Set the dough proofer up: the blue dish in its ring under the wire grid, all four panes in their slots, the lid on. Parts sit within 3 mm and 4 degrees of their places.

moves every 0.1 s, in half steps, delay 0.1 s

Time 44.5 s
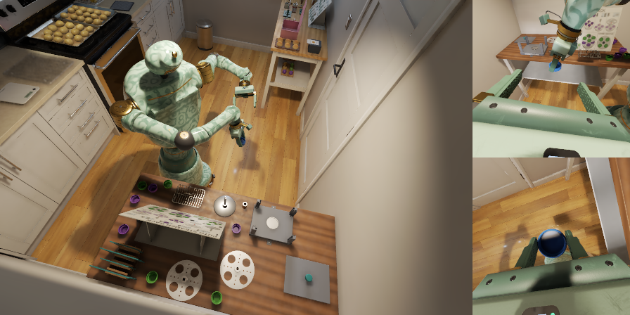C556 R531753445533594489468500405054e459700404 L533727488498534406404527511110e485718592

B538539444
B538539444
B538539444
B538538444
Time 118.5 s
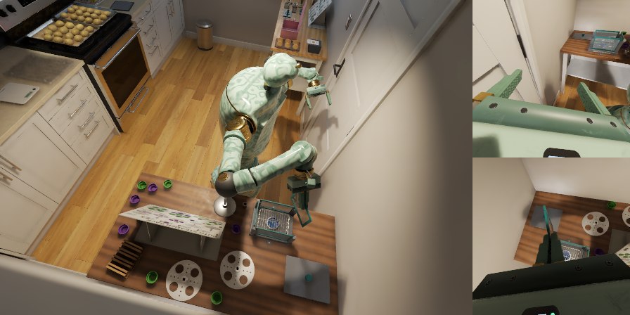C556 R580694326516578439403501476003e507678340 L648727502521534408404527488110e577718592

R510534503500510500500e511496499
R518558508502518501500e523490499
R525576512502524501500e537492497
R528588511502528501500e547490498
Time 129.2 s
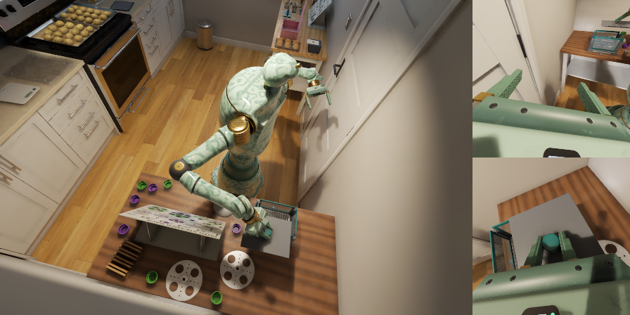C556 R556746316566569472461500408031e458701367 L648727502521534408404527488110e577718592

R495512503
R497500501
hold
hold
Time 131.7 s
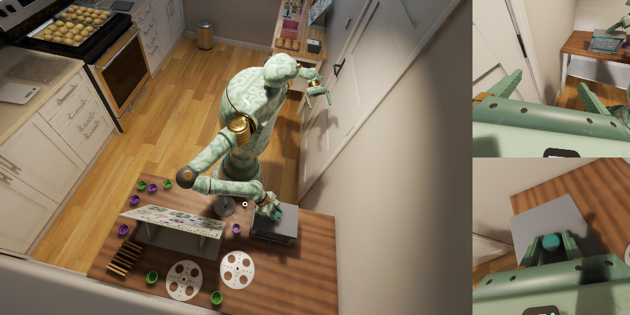C556 R573756339566569471461499408058e466702358 L648727502521534408404527488110e577718592

R498500499500500500540
hold
hold
R499496502
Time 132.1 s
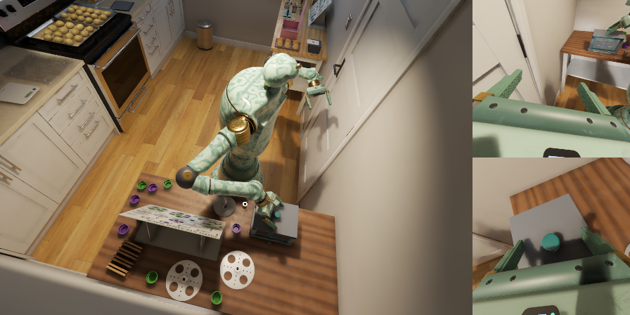C556 R573756338566569471461499408110e466702359 L648727502521534408404527488110e577718592

R500480500
R498462499
R484452491
R464452480
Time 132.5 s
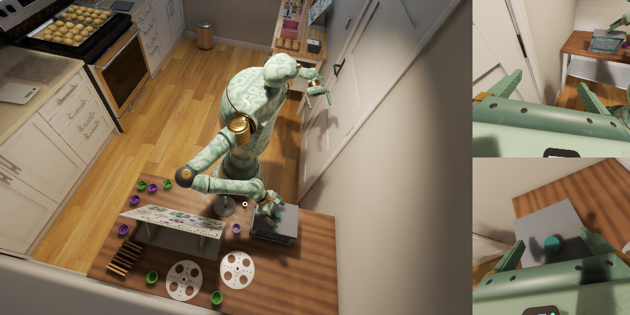C556 R572750338566569471461499408110e465702359 L648727502521534408404527488110e577718592

R438460465e450510558
R418468455
R411472450498502499500
R418474455
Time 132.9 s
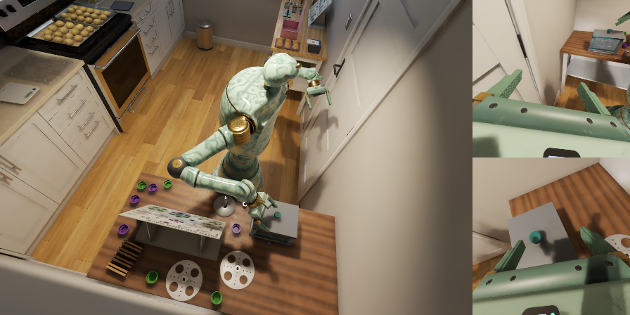C556 R558742330566569471461499408110e456703370 L648727502521534408404527488110e577718592

R438480465
R459488478
R480494489
R493498496
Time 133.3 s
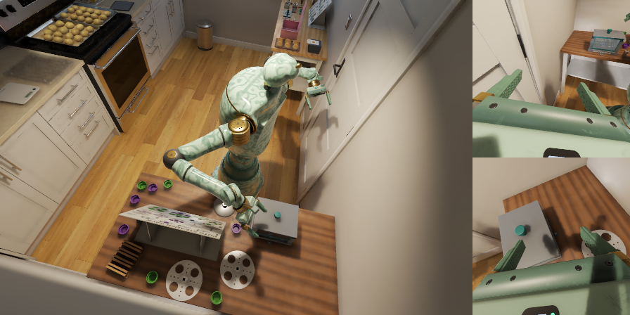C556 R546739324566569470460498408110e450701380 L648727502521534408404527488110e577718592

hold
hold
R517504512500500500460e507508490
R536510524500498500460
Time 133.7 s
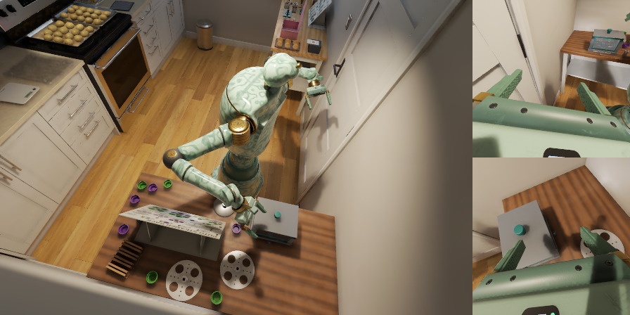C556 R546739324566569470460498408110e449701380 L648727502521534408404527488110e577718592

R556518535500498500460
R568522545500500500473
R573522548
R569522547e538506447 Le500500500
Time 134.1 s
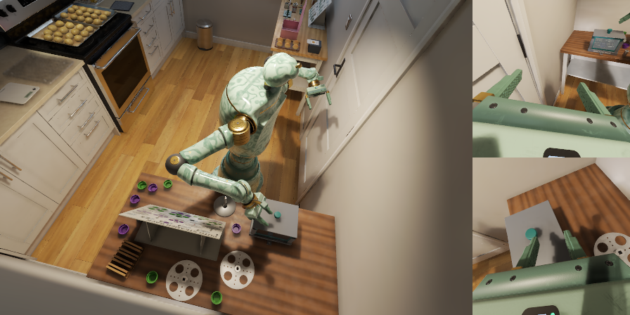C556 R559743332566569471461498408050e453701374 L648727502521534408404527488110e577718592

R557522537503498499500
R544524527
R529532514
R520540504
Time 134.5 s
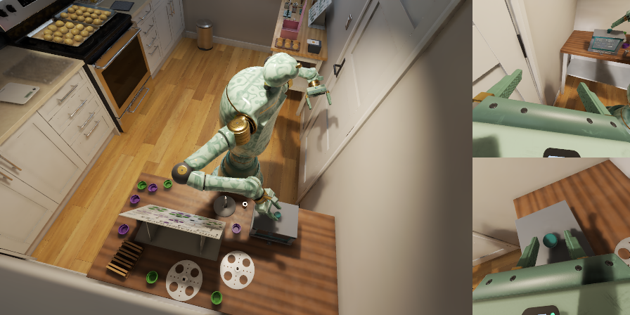C556 R570748339567569472462499408050e461702363 L648727502521534408404527488110e577718592

R513540498
R509534499
R504518499
R502506501
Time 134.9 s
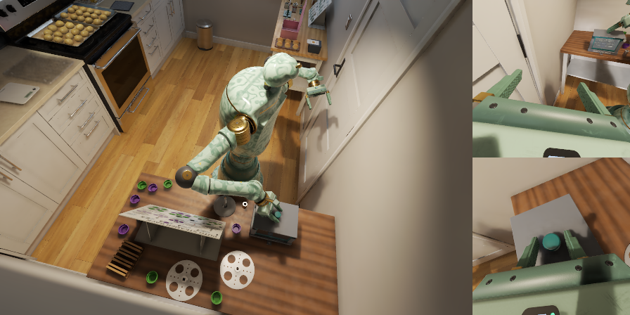C556 R573756339567569472461499408050e465701359 L648727502521534408404527488110e577718592

hold
hold
R498500499499500502466
hold
R499498502500500500500
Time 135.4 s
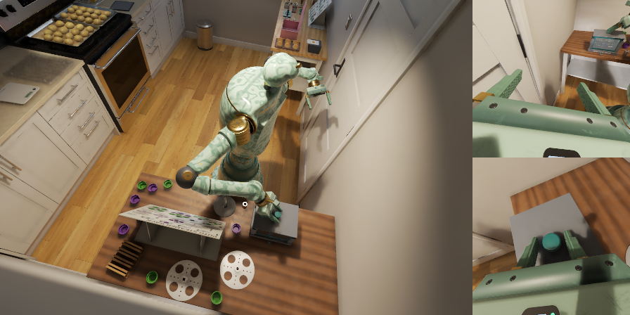C556 R573756339566569472461499408045e466701358 L648727502521534408404527488110e577718592

hold
R500498500
R501498496
R502498494
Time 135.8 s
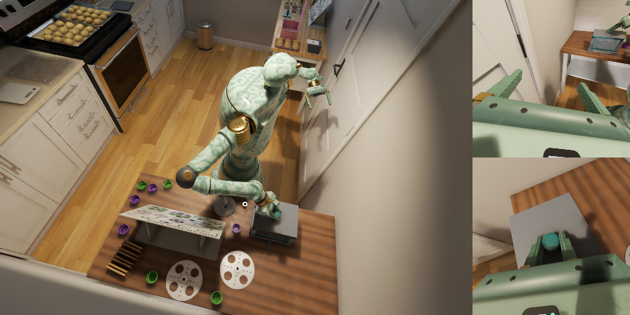C556 R573756339566569472461499408031e466701358 L648727502521534408404527488110e577718592

hold
hold
hold
hold
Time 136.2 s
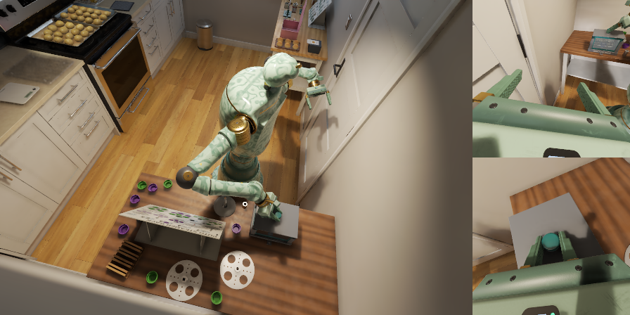C556 R573756338566569472462499408031e466701358 L648727502521534408404527488110e577718592

hold
R498498499500500500540
R498498499500500500540
R500500500500500500540
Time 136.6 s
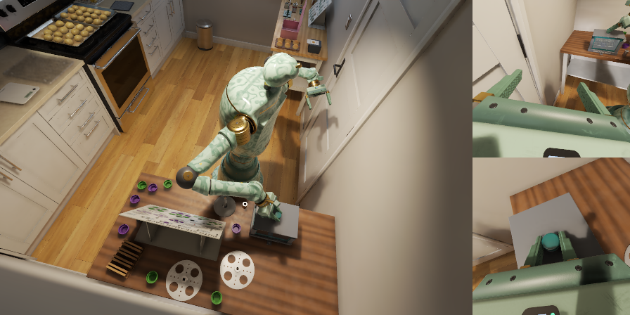C556 R573756338566569472462499408039e466701358 L648727502521534408404527488110e577718592

R500500500500500500540
R500500500500500500531
hold
R499494502
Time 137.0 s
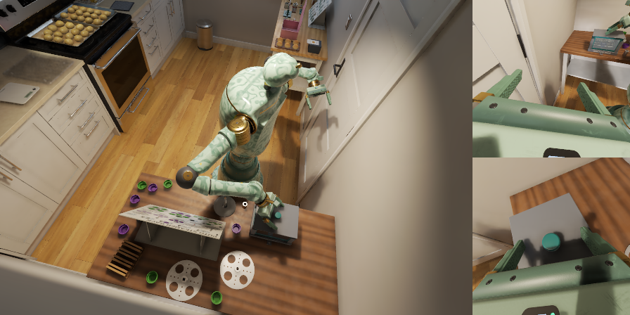C556 R573756338566569472462499408110e466701358 L648727502521534408404527488110e577718592

R499476502
R496460499
R482452490
R461452479e462508540
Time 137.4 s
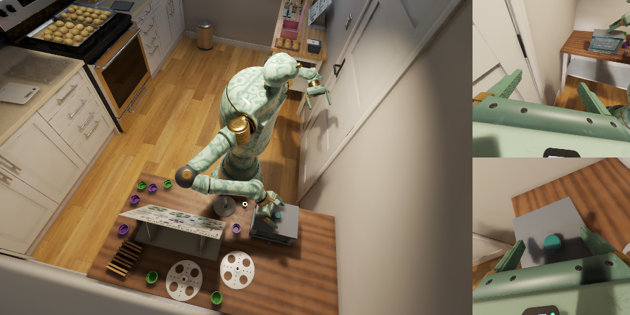C556 R573752338566569472461499408110e465701359 L648727502521534408404527488110e577718592

R435460467e448510559
R415466456500502500500e444506570
R410470452
R417474457
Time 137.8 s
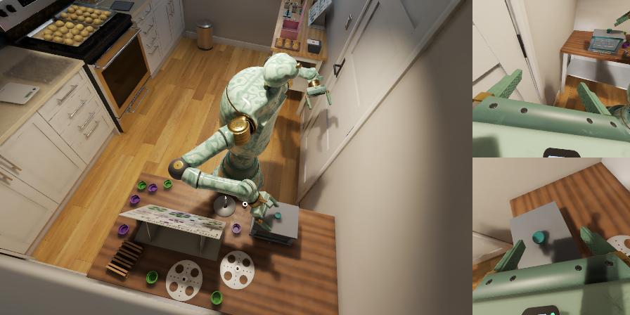C556 R560743331566570471461499408110e455702371 L648727502521534408404527488110e577718592

R439482468498500499500
R462488480
R482494490
hold
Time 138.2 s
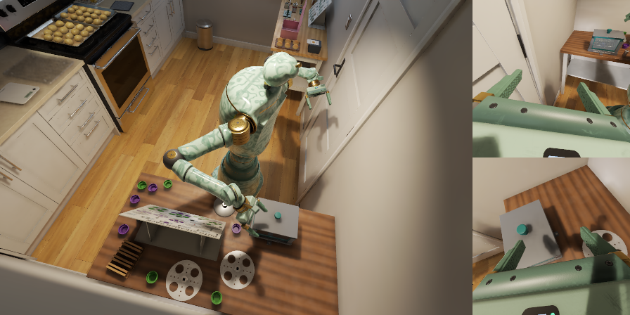C556 R547739324566569471461499408110e449701380 L648727502521534408404527488110e577717592

hold
hold
hold
hold
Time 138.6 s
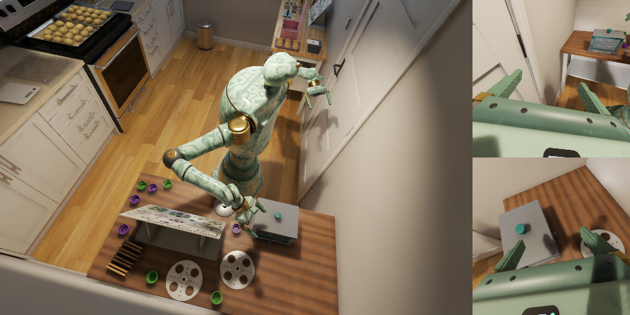C556 R546738324566569471461498408110e449701380 L648727502521534408404527488110e577717592

R500500500
hold
hold
hold
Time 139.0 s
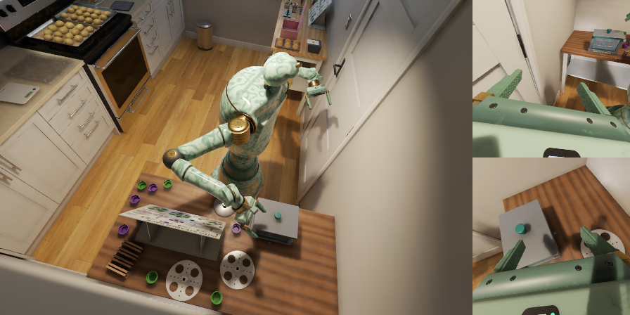C556 R546739324566569471461498408110e449701380 L648727502521534408404527488110e577717592

done
